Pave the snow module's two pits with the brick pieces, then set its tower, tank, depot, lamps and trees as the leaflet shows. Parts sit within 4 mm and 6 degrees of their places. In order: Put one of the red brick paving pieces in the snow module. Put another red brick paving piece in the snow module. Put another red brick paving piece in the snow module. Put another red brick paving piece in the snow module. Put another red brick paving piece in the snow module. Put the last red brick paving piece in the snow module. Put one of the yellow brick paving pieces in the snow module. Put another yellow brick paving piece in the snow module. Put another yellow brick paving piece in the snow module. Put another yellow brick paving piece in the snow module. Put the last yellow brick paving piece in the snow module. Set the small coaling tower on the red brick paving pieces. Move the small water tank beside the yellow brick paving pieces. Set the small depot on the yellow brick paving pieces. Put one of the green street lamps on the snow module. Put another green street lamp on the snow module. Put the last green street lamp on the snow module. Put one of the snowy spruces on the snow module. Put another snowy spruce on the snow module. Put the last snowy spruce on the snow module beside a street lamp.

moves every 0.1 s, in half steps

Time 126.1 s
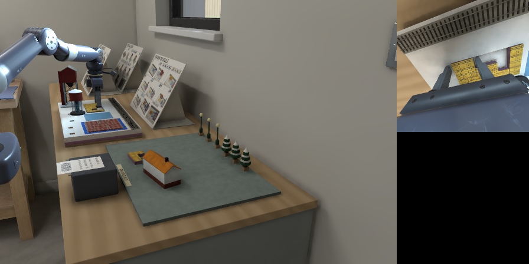C519 R380605641500600499541499409059e356525563

R499482494
R504466487500502500480
R517456462500508500500
R530458433500514500500
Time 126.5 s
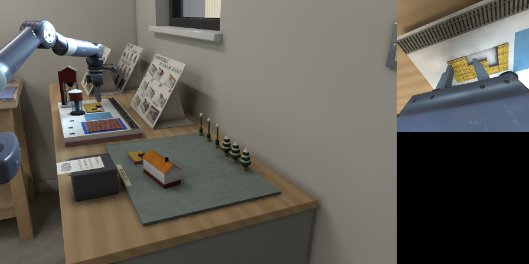C519 R382599636500600499537499407043e357518560

R540462411500522500500
R546472400500528500500
R549478393500532500500
R549482393500532500500
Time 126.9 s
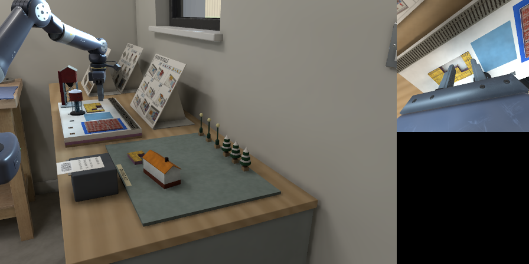C519 R393593614499600500516500401039e360499546

R551486393500532500500
R551490395500532500500
R551492393500532500500
R550492391498532500500
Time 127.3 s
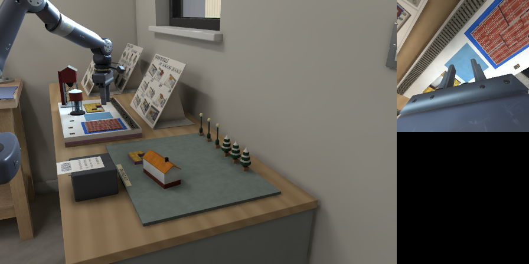C519 R404591590499600500491500400039e364488531

R549494393498532500500
R551498393500532498500
R552498390500534498500
R551498393500532500500
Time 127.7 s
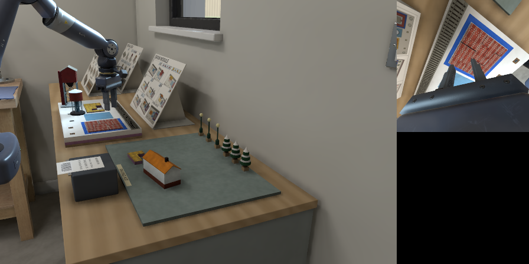C519 R416590567499600501466500406039e367482519

R551500395500532500500
R551502393498532500500
R551504393498532498500
R551506393500532498500
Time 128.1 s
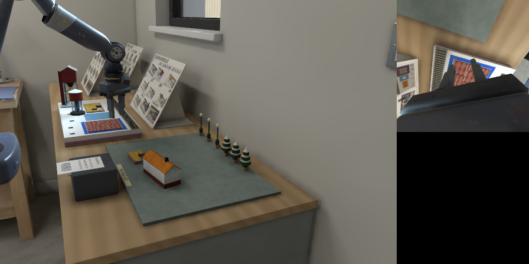C519 R427591544499600501444500417039e371479508

R549508395500532500500
R551510393498532500500
R551512393498532498500
R550514397500532498500
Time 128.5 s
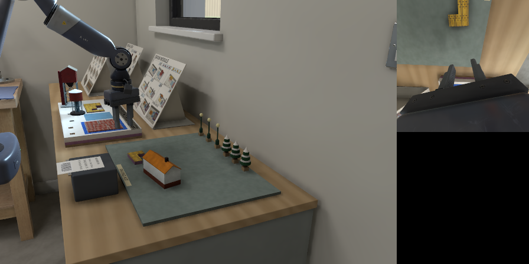C519 R438594520500600501426500433039e377480499

R550518397500532498500
R548522401498530498500
R539526415498524500500
R530530435500516500500
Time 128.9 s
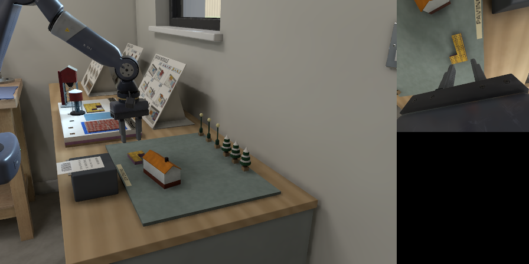C519 R448599500500600501413500450039e384483491

R520530457500508498500
R510526478
R504514491
hold
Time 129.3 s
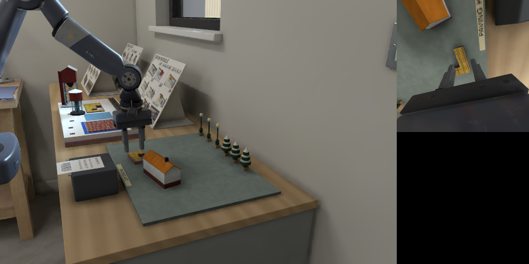C519 R450604496500600500412500452039e389486488

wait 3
R498500500
R496500503
hold
hold
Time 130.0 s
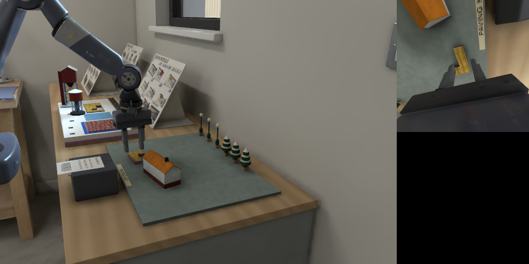C519 R450604496500600500412500452039e389486488

hold
hold
hold
R500500498
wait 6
R498510500500500500494
R498520500
R500522498
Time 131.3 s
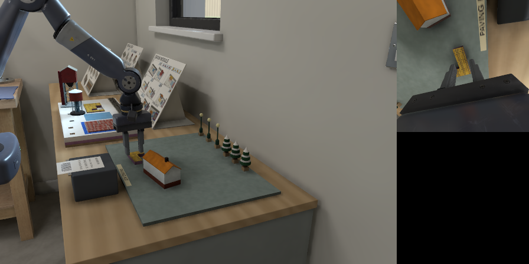C519 R450607496500600500412500452033e390487489

R500518498
R498514498
R498508500
hold
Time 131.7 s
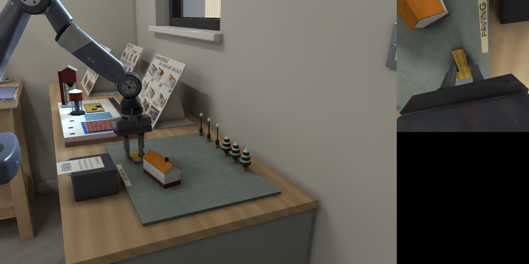C519 R450610496500600500412500452033e392489489

hold
R500500498
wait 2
R498498500
R498498500500500500484
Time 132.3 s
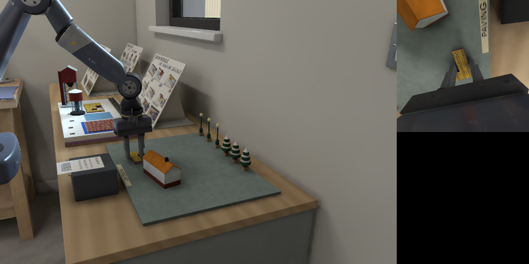C519 R450610496500600500412500452033e392489489

hold
hold
hold
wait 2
R498480500
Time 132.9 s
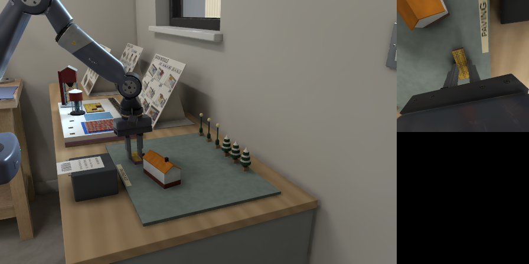C519 R450610496500600500412500452024e392489489

R495462505500502500500
R483452530500514500500
R470452555500530500500
R461458575500546500500
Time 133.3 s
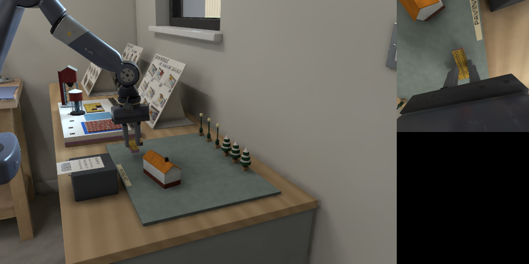C519 R448602501500600500409500459024e385484491

R457468584500558500500
R455474586502562500500
R457478584502564500500
R457482584502566502500
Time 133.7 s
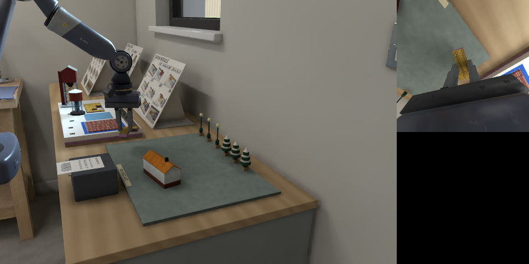C519 R438595521501600500400501507024e377480498

R457486585502564502500
R457486584502564500500
R457486585502566500500
R457488584502564500500
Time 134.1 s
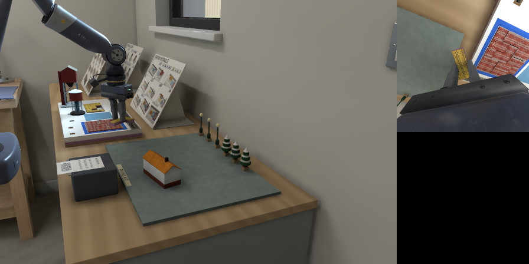C519 R428592540501600500416501554024e372479506

R457492584502564500500
R459492583502564500500
R459492583502564502500
R457494584502566502500
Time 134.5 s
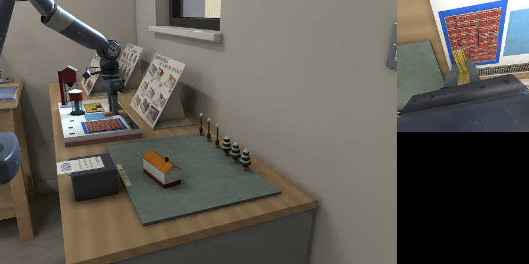C519 R420590557501600500446501584024e368480514

R457496584502566500500
R457496584502564500500
R457498584502564500500
R458498581502564500500
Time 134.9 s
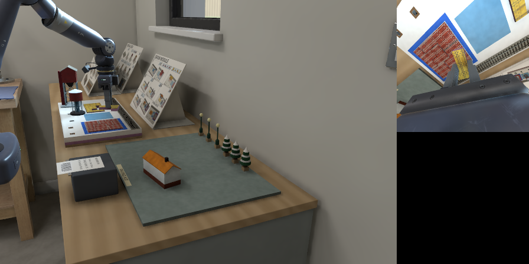C519 R411590576501600500492500600024e365483523

R457498584502566500500
R457500584502566500500
R457504584502564500500
R458506581502564502500
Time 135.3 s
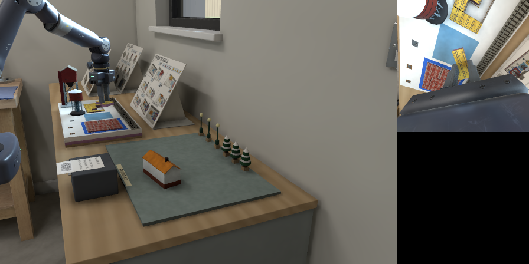C519 R400590597501600499546500589024e362489534

R458508581502564502500
R458510581500562500500
R458514579500560500500
R463520572502552500500
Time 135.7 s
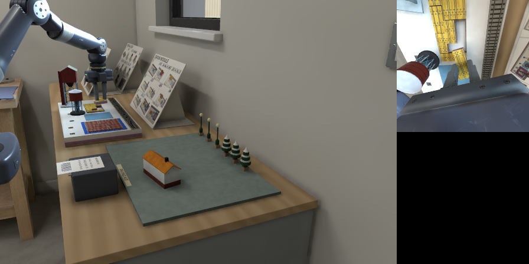C519 R391593616500600498582501558024e360499546

R470524559502540500500
R481526538502522500500
R490526520502508500500
R495516507
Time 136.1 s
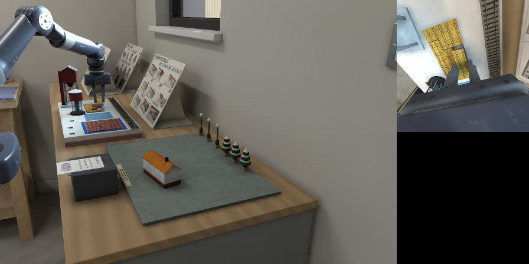C519 R386599625500600499591500541024e359507553

hold
hold
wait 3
R499496496
hold
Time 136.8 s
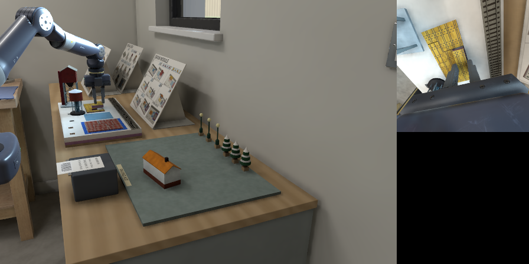C519 R386600626500600499591500541024e359507553

hold
R502498498
hold
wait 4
R498500498
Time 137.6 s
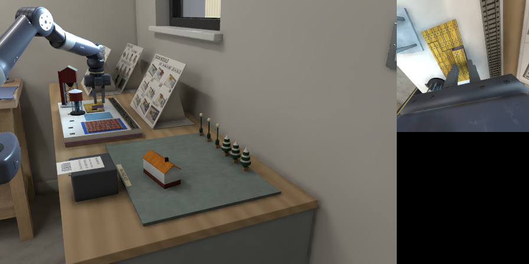C519 R386600626500600499591500541024e359507553

R496504499
R496508499
R499508496
R499508496
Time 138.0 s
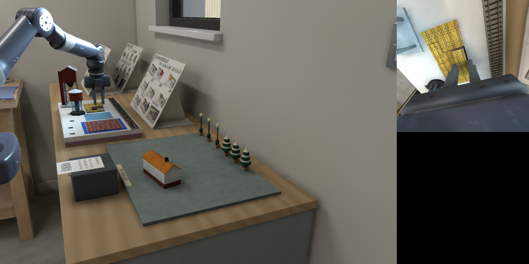C519 R386602626500600499591500541024e359508553

R500506498
R500506498
R500506498
R500506498
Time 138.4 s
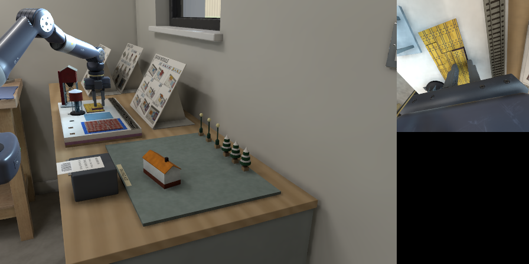C519 R386603626500600499591500541024e359509554

R500504498
R500502498
hold
hold
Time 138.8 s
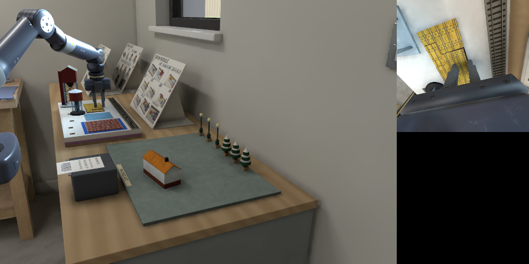C519 R386604626500600499591500541024e359509554

R500498498
hold
R500498498500500500510
R500498498500500500509
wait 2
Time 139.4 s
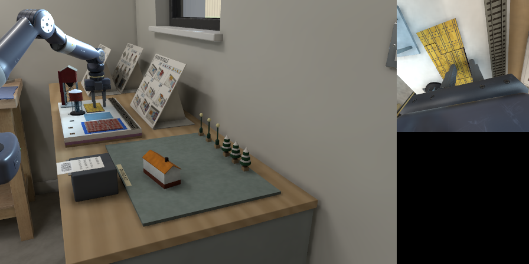C519 R386605626500600499591500541033e359509554

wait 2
R500482498
R496464499500498500540
R487446505500486500540
R476434511500472500540
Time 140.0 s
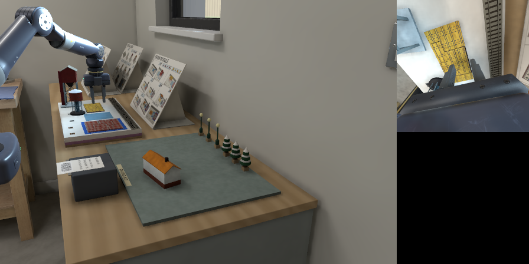C519 R385598627500600499589500545042e358507553

R468426514500458500533
R465422517500446500500
R462422515500442500500
R462422513500442500500
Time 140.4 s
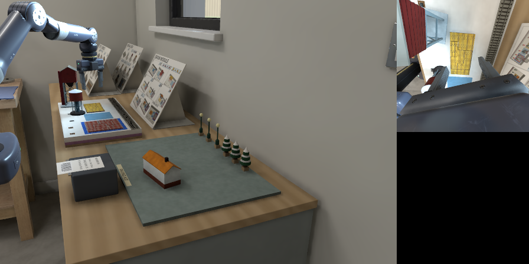C519 R377581631500600500566500575075e353503551

R459426512498442500500
R458426512500440500500
R455430511500440502500
R451434509500442502500
